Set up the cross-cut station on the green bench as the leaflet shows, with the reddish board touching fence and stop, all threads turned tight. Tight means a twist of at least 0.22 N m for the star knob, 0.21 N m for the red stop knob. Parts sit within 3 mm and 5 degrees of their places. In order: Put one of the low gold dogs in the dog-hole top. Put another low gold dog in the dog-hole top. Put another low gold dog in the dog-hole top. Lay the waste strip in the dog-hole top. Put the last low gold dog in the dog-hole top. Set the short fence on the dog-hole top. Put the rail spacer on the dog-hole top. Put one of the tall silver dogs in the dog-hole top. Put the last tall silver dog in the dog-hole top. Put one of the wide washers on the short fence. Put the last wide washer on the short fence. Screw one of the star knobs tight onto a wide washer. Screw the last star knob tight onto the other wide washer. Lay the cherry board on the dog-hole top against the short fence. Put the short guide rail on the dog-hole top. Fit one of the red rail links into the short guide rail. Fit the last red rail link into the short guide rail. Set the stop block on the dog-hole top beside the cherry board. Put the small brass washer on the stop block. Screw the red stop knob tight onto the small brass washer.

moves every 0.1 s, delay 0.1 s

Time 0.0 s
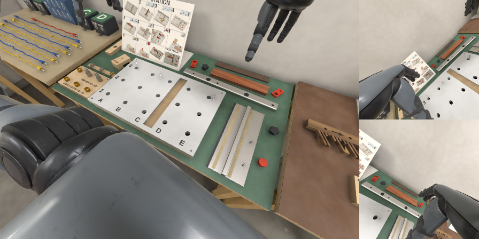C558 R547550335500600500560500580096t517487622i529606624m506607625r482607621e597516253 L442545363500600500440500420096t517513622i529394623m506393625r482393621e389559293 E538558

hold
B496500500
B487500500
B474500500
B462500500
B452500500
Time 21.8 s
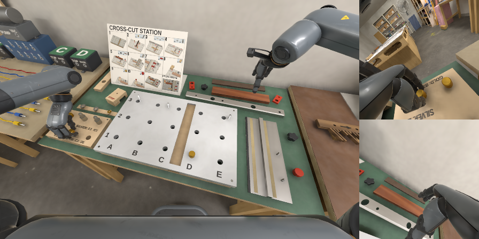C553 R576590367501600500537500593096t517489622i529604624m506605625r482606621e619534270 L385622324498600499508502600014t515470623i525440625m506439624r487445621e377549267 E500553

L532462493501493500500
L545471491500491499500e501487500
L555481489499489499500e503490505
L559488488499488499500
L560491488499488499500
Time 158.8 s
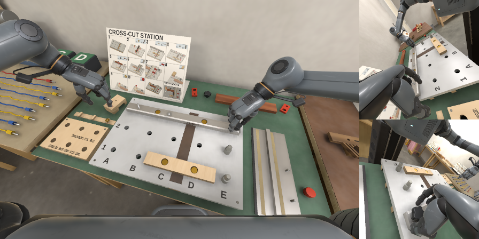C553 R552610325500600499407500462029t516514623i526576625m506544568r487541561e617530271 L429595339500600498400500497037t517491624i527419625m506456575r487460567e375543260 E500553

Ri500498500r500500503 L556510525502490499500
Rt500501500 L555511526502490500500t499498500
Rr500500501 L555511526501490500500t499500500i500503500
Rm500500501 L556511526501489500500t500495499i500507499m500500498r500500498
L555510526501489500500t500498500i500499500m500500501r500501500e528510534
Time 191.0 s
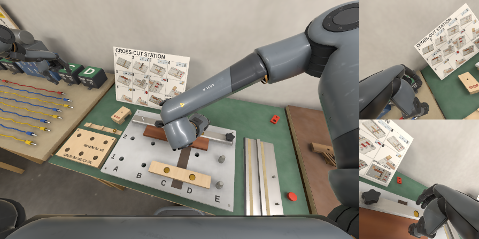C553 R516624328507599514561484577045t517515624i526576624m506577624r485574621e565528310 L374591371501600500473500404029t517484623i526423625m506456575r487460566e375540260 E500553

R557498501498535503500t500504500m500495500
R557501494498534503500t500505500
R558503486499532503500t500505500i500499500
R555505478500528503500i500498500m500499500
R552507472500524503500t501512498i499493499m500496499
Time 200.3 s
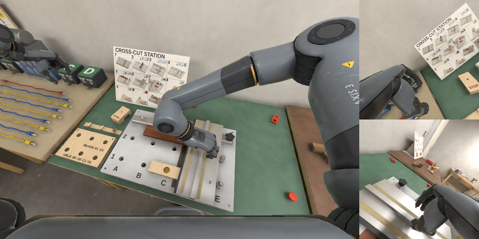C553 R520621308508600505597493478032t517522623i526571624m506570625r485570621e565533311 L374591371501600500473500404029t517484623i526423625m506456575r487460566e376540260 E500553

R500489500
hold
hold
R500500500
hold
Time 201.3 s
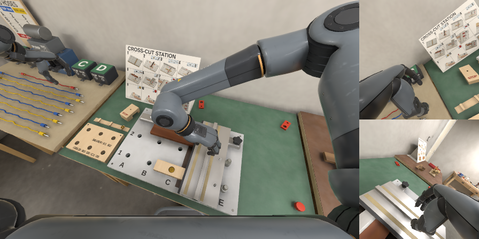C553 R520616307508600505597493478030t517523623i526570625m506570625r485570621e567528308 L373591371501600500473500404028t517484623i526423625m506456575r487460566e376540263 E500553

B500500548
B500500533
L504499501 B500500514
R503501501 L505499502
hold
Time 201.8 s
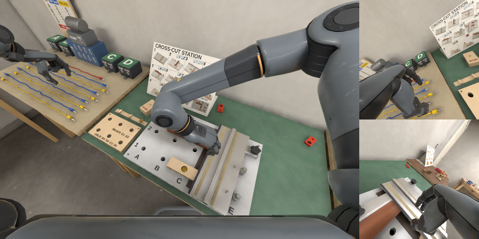C553 R520615308509599505597493478030t517523623i526570625m506570625r485570621e565528310 L373592371501600500473500404029t517484623i526423625m506456575r487460566e376540260 E500553

R501500500
hold
L499500499
hold
hold
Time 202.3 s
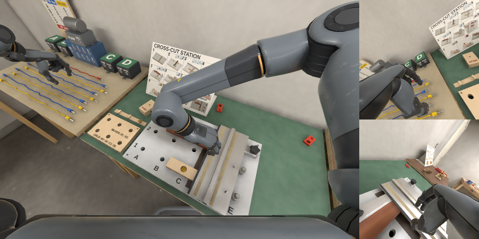C553 R520615308508600505597493478030t517523623i526570625m506570625r485570621e565528310 L374591372501600500473500404029t517484623i526423625m506456575r487460566e376540260 E500553

hold
Rt500497501i500504501m500497498
Rt500487502i502515503m500485488r501492497
Rt500474501i502524502m500475469r502477480
Rt500470498i503529498m500477460r502471459
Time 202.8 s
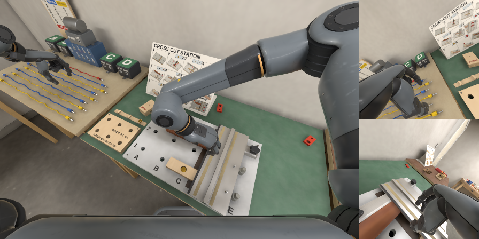C553 R520615308508600505597493478037t517516625i526579627m506561618r486566619e565528310 L374591371501600500473500404029t517484623i526423625m506456575r487460566e376540260 E500553

Rt500475496i502521496m500489463r501480453
Rm500497482r500492469
Rm500499494r500500485
Rm500500497r500500494
hold
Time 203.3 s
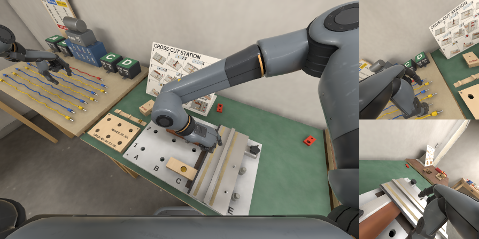C553 R520615308508600505597493478070t517487622i529605624m506543578r487540569e565528310 L374591371501600500473500404029t517484623i526423625m506456575r487460566e375540260 E500553

hold
R512498502500510500500t500510502i499492501
R525497505500520501500t500516502i499487502
R536500507500529501500t500518497i498485498 L502499501
R544504508499535501500t500514493i499487494
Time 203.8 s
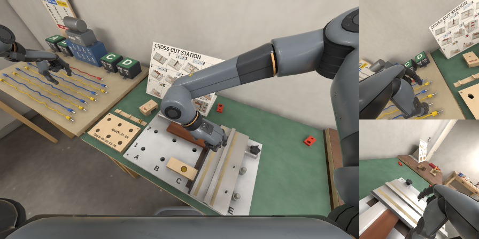C553 R527615309508600504591494459055t517498623i528595625m506544575r487540567e572528309 L374592372501600500473500404029t517484623i526423625m506456575r487460566e376540260 E500553

R547506509499538501500t500512486i499489488
R547508509500539501500t500511487i499488486
R546509509501539501500t500509492i499491491
R545509509501538501500t501505500i500494499m500500499r500500499 L499500498
R546509509500538501500t500500499i500500499m500501500r500501500e531502472
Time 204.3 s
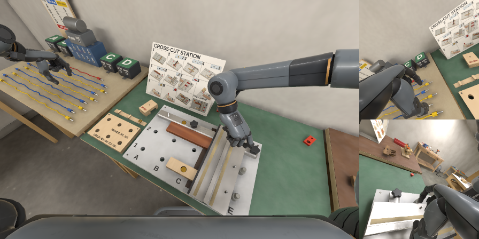C553 R552619314507600498540495408027t517517609i527576610m506544575r487540567e597532297 L374591372501600500473500404028t517484623i526423625m506456575r487460566e376540260 E500553

R546509509500538501500t500501499i500499498m500501500e528502471
R546509509501538501500t501510496i500490494m500500498r500500498
R546510509501538500500t502520493i499481491m500500497r500500497
R546511509501538500500t500499500i500501501m500499500r500499500
R546511508502538500500t499493501m500500502r500500502 L500500500
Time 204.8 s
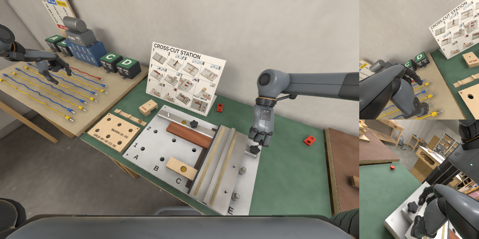C553 R577624320502600495468496405008t518529605i526563604m506544573r487541564e612535281 L374591371501600500473500404029t517484623i526423625m506456575r487460566e375540260 E500553

R546511508502538500500i501512505
R546511509502538501500m500500501
R546511509502538500500
R546511509501538500500
R546512509501538500500
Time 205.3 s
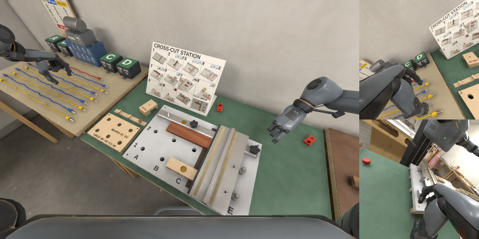C553 R603630325499600497412498452024t517519607i526574609m506544575r487540567e620538269 L374591371501600500473500404028t517484623i526423625m506456575r487460566e375540260 E500553

R546512509502538499500e505504488
R545512509502538499500e504503490
R545512509502538500500
R545513509501538499500
R545513509501538499500
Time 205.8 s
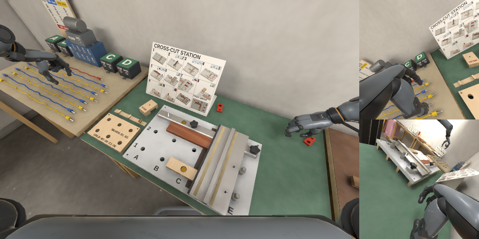C553 R629637330498600500403498524024t517519607i526574609m506544575r487540567e623542263 L374591371501600500473500404029t517484623i526423625m506456575r487460566e375540260 E500553

R544514510501538499500
R544515510501538499500
R542515510501537499500
R539517509501534499500
R528519507501525499500
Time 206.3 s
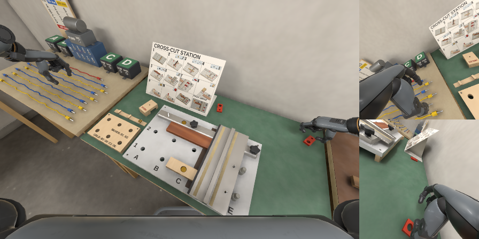C553 R654645336499600501443499582024t517519607i526574609m506544575r487540567e624549261 L374591371501600500473500404028t517484623i526423625m506456575r487460566e375540260 E500553

R516520504500515499500
R505513503500507499500
R499505502
hold
hold
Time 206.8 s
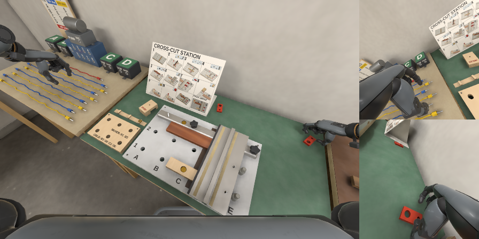C553 R660651337500600501461499592024t517519607i526574609m506544575r487540567e623554262 L374591371501600500473500404028t517484623i526423625m506456575r487460566e375540260 E500553

hold
hold
R501507498
R502514496500499501500
R502516496
R501513499t501502500i500497500
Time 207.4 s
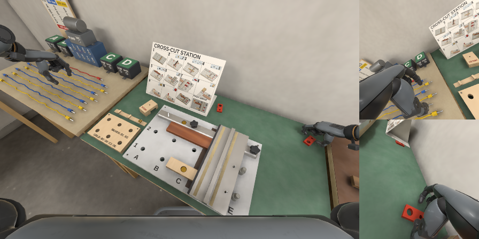C553 R661654336499600501460499592024t517519607i526574609m506544575r487540567e623557263 L374591371501600500473500404029t517484623i526423625m506456575r487460566e376540260 E500553

R500508500t500508500i499491500
Rt500512500i499488500
R499502499500500499500i499488500
Rt500502501i500500499
Rt501497499i500498498m500500499r500500499
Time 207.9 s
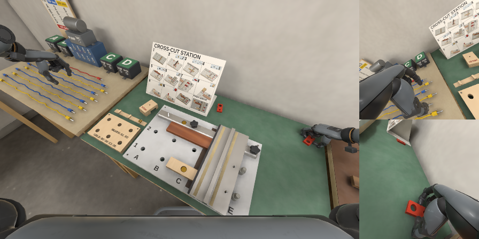C553 R661657336500600502460498592013t516525608i526566610m506544575r487540567e623561264 L374592371501600500473500404029t517484623i526423625m506456575r487460566e376540260 E500553

Rt502500498i500496497m500500497r500500497
Rt502501498i500493497
Ri500495498m500500497r500500497
Rt501505499i500494498m500500497r500500497
R500501500i499493498m500500497r500500497
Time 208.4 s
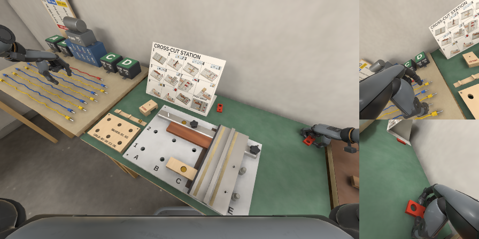C553 R661658336500600501460499592014t517525607i526566608m506544572r487541564e622560264 L374591371501600500473500404028t517484623i526423625m506456575r487460566e375540260 E500553

R500499500m500500497r500500497
R499495500m500500497r500500497
R497484499500498500500
R493472497500496500500t500503499m500500497r500501497
R479465492500489500500
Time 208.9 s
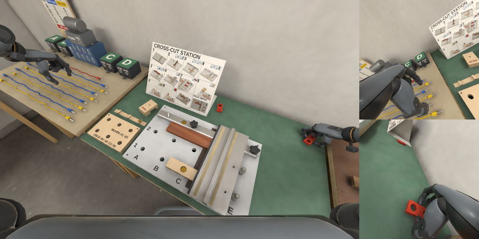C553 R660655336500600501459499591013t518525607i526566609m506544567r487541559e623557262 L374591371501600500473500404028t517484623i526423625m506456575r487460566e375540260 E500553

R465464486500481500500m500500497
R455468483500475501500m500501498r500501499
R449475481499472501500
R447480480499471501500
R447482480499470501500
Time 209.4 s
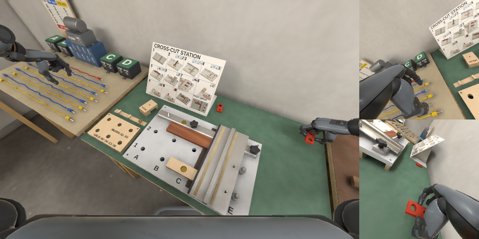C553 R641637328501600501429499570014t517525607i526566609m506545564r487542557e625539251 L374591371501600500473500404029t517484623i526423625m506456575r487460566e375540260 E500553

R445484480499469501500
R445486480499469501500
R444488479499469501500
R445489479499469501500
R444490479499469501500
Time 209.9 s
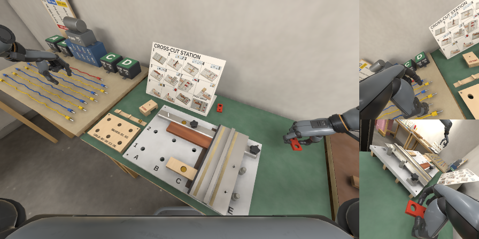C553 R611629317500600501402500520014t517525607i526566609m506545564r486542557e625532244 L374591371501600500473500404029t517484623i526423625m506456575r487460566e375540260 E500553

R444491479499469501500
R444493479499468501500
R443494479499468501500
R443496479499469501500e498503523
R444499479499469501500
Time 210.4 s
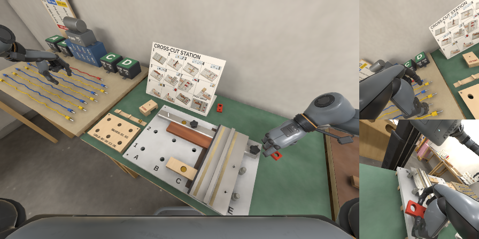C553 R581624305500600501408500462014t517525607i526566609m506545564r486542557e624532247 L374591371501600500473500404028t517484623i526423625m506456575r487460566e375540260 E500553

R448503481500471501500
R454510482500474501500
R469516488500483501500
R485519494500492500500
R496513497
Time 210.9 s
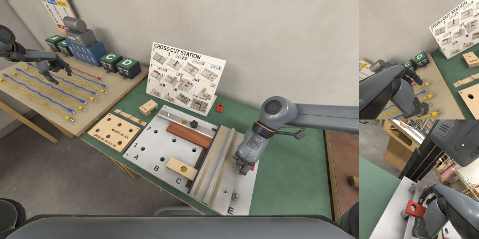C553 R556628295499600501437500423014t517525607i526566609m506545564r486542557e622536264 L374592371501600500473500404029t517484623i526423625m506456575r487460566e376540260 E500553

L501499500
R501500500500500501500
hold
hold
R499500500
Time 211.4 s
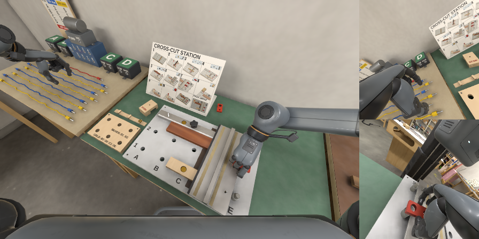C553 R554632294498600500438499421014t517525607i526566609m506545564r486542557e621538266 L374591372501600500473500404029t517484623i526423625m506456575r487460566e375540260 E500553

R499500499498501500500
R500500498496501500500 L500500499
R500502498497501499500
R499505499
R500506500
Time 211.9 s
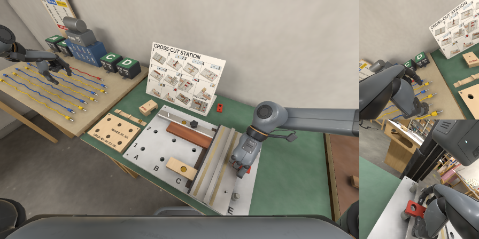C553 R554632293499600497437497422014t517525607i526566609m506545564r486542557e621539267 L374591371501600500473500404028t517484623i526423625m506456575r487460566e375540260 E500553

R500506500
R500505500
R500506500
R500506500
R501507501
